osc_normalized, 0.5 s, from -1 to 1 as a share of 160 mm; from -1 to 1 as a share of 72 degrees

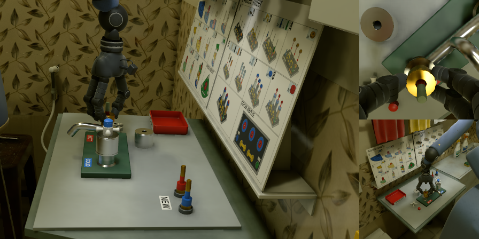R 503 69 101, -1 -1 -100, -47 -88 1, 30, tips 0 -27 176, 15 26 178, -15 26 178. Camera 816 -1072 510, -9 94 -33, 99 13 10

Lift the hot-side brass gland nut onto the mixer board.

[-0.012, 0.001, 0.016, 0.005, 0.007, 0.722, 0.80, 0.000, 0.000, 0.000, 0.000, 0.000, 0.000, 0.000, 0.000, 0.000]
